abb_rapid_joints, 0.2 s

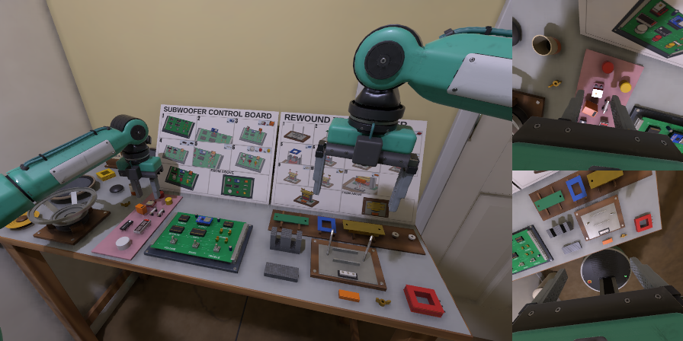R joints 116 17 -87 95 116 -98 80, 501 8 246, 0 0 -100, 0 -100 0, 110. L joints 71 73 -59 88 84 -102 28, 559 572 53, 0 0 -100, 28 -96 0, 47. Torso joints 463. Base. Camera 138 37 479, 80 33 -50, 38 -92 0
T_ROB_R: MoveAbsJ [116.4,17.3,-87.3,95.0,116.2,-97.9,80.1], vmax, fine, tool0;
T_ROB_R: g_MoveTo 110.0;
T_ROB_L: MoveAbsJ [70.7,73.4,-59.1,87.7,84.0,-101.7,28.5], vmax, fine, tool0;
T_ROB_L: g_MoveTo 46.9;
Set_torso [462.9];
Set_base [0.0,0.0,0.0];

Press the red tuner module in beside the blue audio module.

T_ROB_L: MoveAbsJ [70.7,73.3,-59.1,87.7,84.0,-101.7,28.4], vmax, fine, tool0;
Set_base [0.1,0.0,0.0];
